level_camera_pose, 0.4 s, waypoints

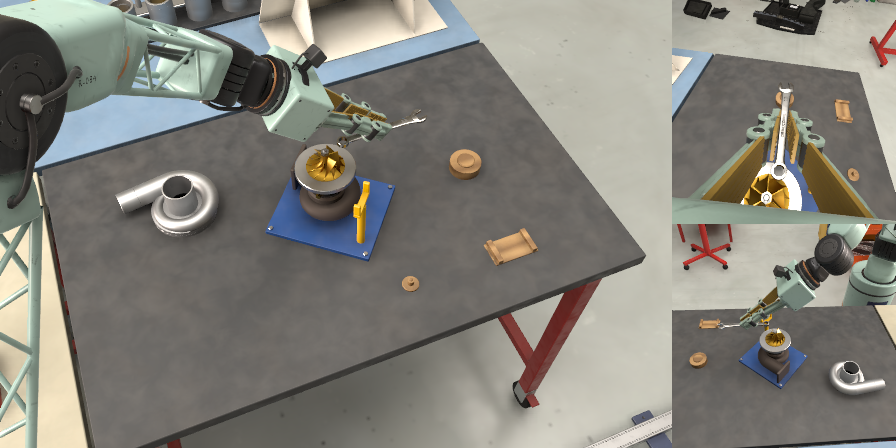R 52 907 840, 69 67 29, 37 2 -93, 12. Base. Camera 1123, -1 82 57, 100 2 0
R513727460569567529537502407012 B500500500

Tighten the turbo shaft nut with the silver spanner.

R509726462568567529538502407000
